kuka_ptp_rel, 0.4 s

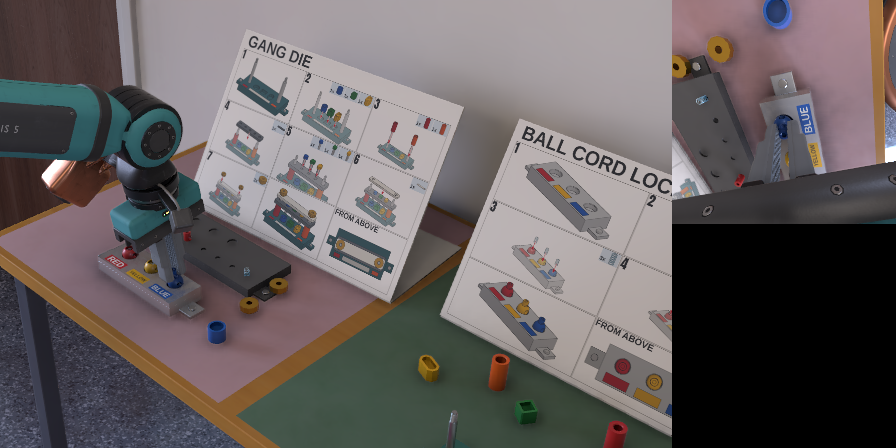R joints 22 -13 124 0 60 -93, 497 -175 49, 14 -6 -99, -94 31 -15, 10. Camera -413 -826 837, 77 35 -54, 43 -90 3

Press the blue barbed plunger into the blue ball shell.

PTP_REL {A1 0.24, A2 -0.38, A3 1.27, A4 0.32, A5 -2.76, A6 -2.03}
GRIP(0.4)
